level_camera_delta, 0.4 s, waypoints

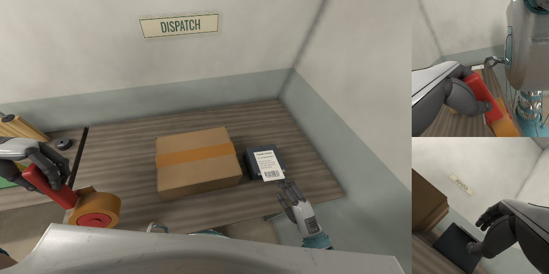R 241 523 161, -26 45 85, -13 -89 44, 38, tips 15 20 124, 21 73 125, 4 73 125. L -326 332 114, 39 81 -43, -89 20 -41, 17, tips 14 -28 125, 25 -59 125, 6 -61 125. Base. Head 5 54. Camera 604, 0 81 58, 100 0 0

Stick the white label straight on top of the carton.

R500500500t500500500i500500500m500500500 L499513493499500500485t506467487i497514494m499509496 B500500500
